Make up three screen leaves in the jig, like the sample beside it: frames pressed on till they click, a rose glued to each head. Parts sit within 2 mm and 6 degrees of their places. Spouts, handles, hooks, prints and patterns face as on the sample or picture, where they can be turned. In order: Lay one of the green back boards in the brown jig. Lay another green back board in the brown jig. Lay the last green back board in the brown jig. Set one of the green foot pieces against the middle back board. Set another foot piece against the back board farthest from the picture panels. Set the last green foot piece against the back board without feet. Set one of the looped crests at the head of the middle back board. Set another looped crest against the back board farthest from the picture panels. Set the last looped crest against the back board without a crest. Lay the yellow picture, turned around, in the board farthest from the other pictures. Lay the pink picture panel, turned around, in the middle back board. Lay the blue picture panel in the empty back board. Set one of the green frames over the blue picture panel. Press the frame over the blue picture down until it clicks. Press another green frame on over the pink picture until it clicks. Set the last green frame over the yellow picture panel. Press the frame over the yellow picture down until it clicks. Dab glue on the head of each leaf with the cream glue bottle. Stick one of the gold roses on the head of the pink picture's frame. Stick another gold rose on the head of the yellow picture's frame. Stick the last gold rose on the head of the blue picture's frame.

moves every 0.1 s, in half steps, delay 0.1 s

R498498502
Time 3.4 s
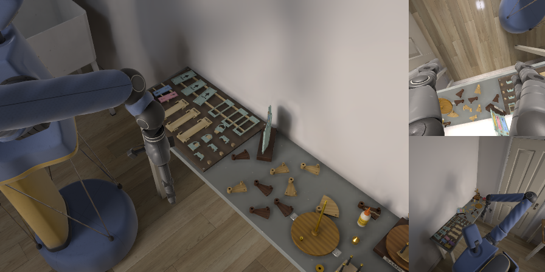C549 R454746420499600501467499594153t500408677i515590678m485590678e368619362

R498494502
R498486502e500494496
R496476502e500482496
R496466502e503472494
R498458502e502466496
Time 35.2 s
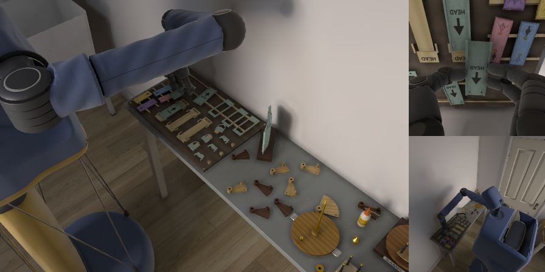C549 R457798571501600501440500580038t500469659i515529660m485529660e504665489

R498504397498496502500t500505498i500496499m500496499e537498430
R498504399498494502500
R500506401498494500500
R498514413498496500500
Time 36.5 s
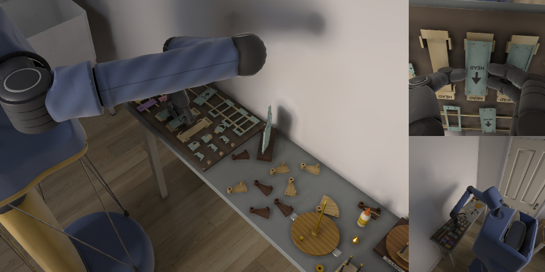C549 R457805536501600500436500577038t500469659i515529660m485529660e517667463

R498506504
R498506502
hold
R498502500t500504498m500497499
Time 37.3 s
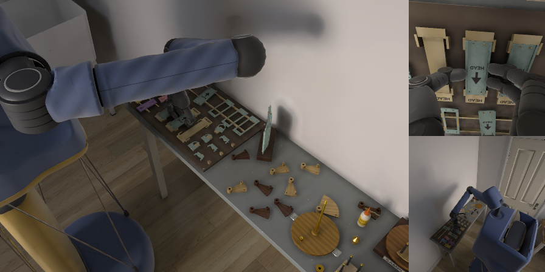C549 R457807536500600500435500576038t500469659i515529660m485529660e516669463

Ri500504500m500504500
hold
hold
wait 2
R500486504
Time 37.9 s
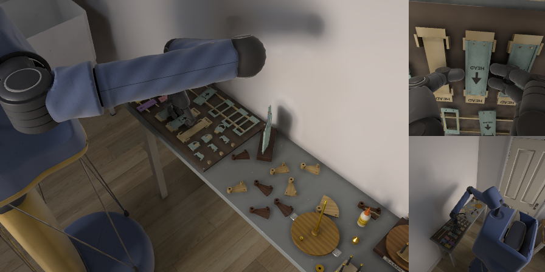C549 R457807536500600500435500576046t500465659i515533660m485533660e516669463

R503474508
R513468524500498500500
R525470541500496500500e497476512
R537474559500492500500e494478519
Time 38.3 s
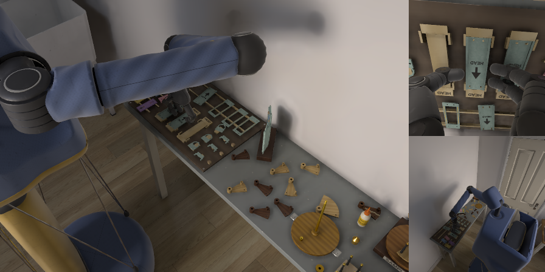C549 R459803539500600500435500576046t500465659i515534660m485534660e516666463

R544482570500490500500e493484527
R550488574498492500500
R551492577500492500500
R549496576500490500500
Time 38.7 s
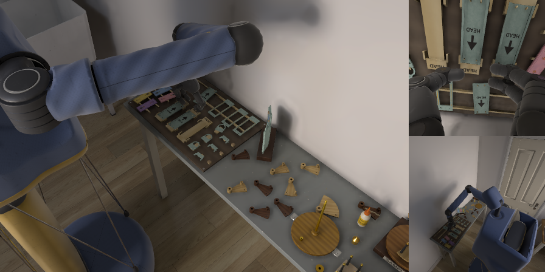C549 R468799553500600499430500571046t500465659i515534660m485534660e514662470

R548500570500492498500e481500544
R541504561502494498500e483500540
R532510550502494498500
R519516530
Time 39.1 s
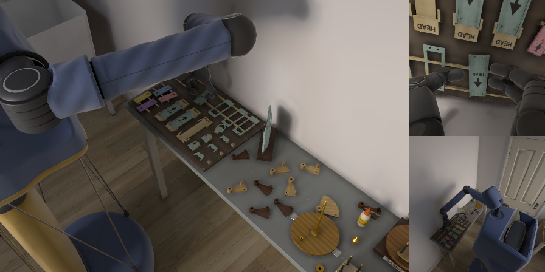C549 R479800568500600499426500567047t500465659i515534660m485534660e510661478

R509516513500498498500
R502510504
hold
hold
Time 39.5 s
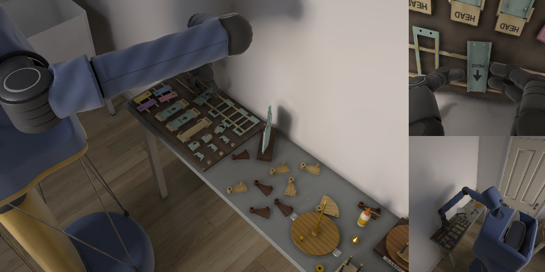C549 R482803572500600499424500565047t500465659i515534660m485534660e509664482

hold
R496506502
R496514502
R496514502
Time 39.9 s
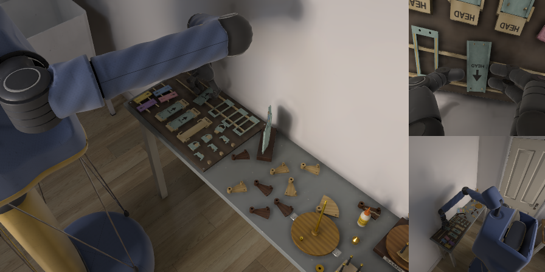C549 R482804573500600500424500565047t500465659i515534660m485534660e508664482

R498510502
R498504500
R498502500
Rt500503500i500496500m500495500
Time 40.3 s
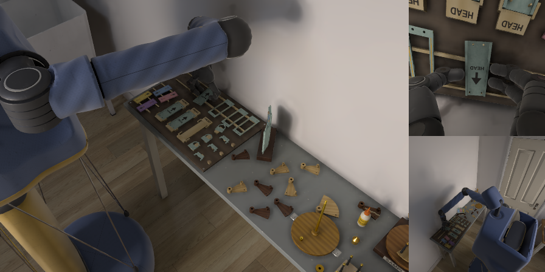C549 R482807573500600499424500565046t500465659i515533660m485534660e508666482

hold
Rt500503500i500496501m500495500
Rt500506500i500496501m500495500
Rt500501500i500496501m500500499
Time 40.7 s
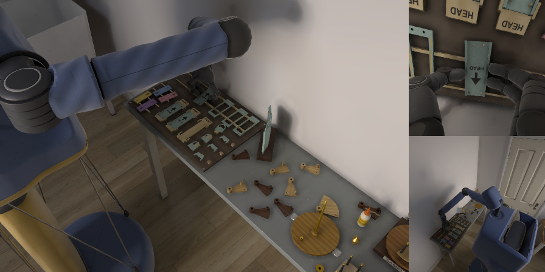C549 R482807573500600500424500565041t500467659i515530660m485530660e508667482

Ri500500501m500499499
Rt500502499i500499499m500498499
Rt500504498i500498499m500497499
R498498500
R496486498
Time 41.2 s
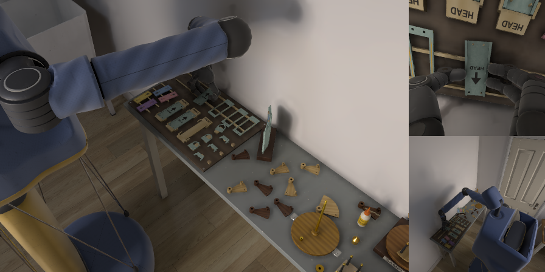C549 R482807573500600500424500565039t500468659i515529660m485529660e508667482

R495474491
R490470469500502500500i500497499m500496499
R483472442500504500500
R480478417500508500500t500505499i500496499m500495499
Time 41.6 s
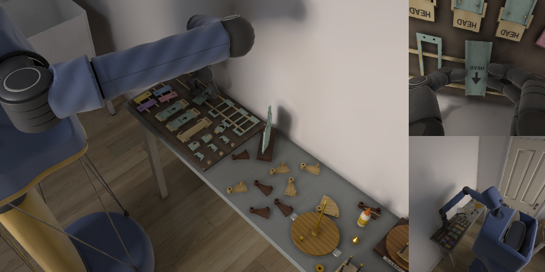C549 R481802568500600500425500566038t500469659i515529660m485529660e510664479

R475484402500510500500e531486427
R474490396500510500500e529486427
R472494396500508500500
R472500396498508502500
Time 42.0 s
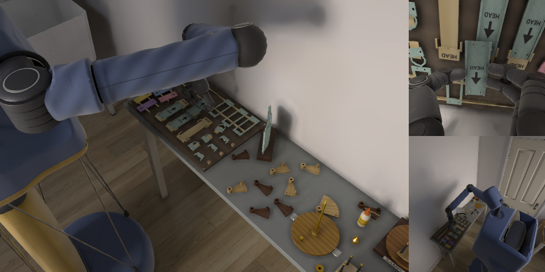C549 R476799547501600501430500571038t500468659i515528660m485528660e516660464

R474504400498508502500
R476510411498508502500
R479514425498508500500e512512449
R486518452e508512469
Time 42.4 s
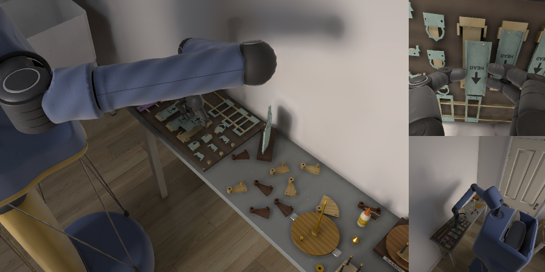C549 R471801526500600500434500575038t500468659i515528660m485528660e521662448

R493520477e504514484
R495514493e503512492
Re500506498
hold
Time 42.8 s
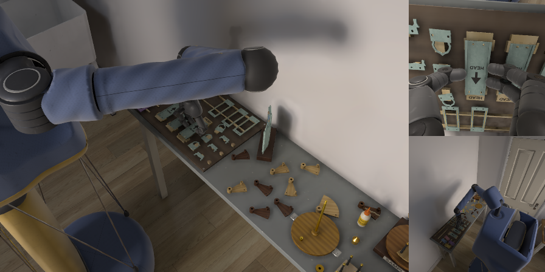C549 R470805521501600500435500576038t500468659i515528660m485528660e522665444

hold
R498502502
R498504504
R498506504
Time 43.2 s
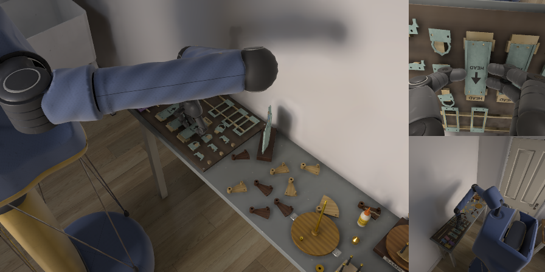C549 R470805521501600500435501576038t500468659i515528660m485528660e522665444

R498506502
hold
R498500500i500497499m500496499
Rt500501500i500499500m500499500
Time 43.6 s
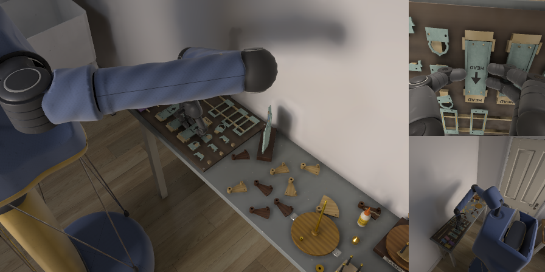C549 R470807522500600500435501576038t500469659i515529660m485528660e522666445

Rt500499500i500501500m500501500
Rt500497500i500502500m500503500
Rt500496500i500504500m500504500
Ri500504500m500505500
hold
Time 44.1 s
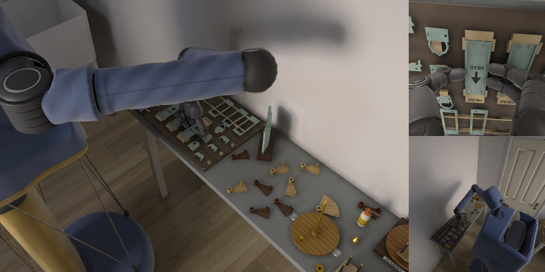C549 R470807522500600500435501576042t500466659i515530660m485530660e522666444

Rt500500499i500502500
Rt500500499
hold
hold
R500484500500494500500
